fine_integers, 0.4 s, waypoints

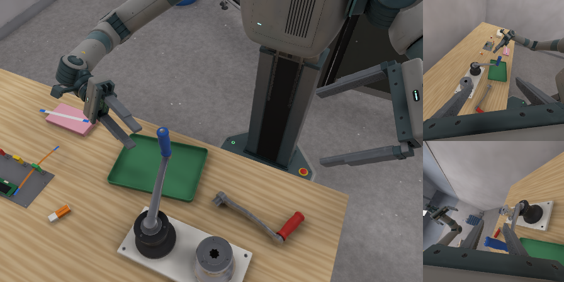R 579 -208 258, 28 94 -22, 26 -29 -92, 55. L 494 211 445, 12 -74 -66, -88 -39 28, 128. Camera 935 207 905, -53 -29 -80, -47 88 0
57891,-20846,25751,-18135,-465,-4487,5458,49418,21063,44461,20844,-11716,6811,12800

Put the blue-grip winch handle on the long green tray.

59049,-19327,14207,-16006,1047,-155,5458,49434,21089,44453,20839,-11714,6818,12800
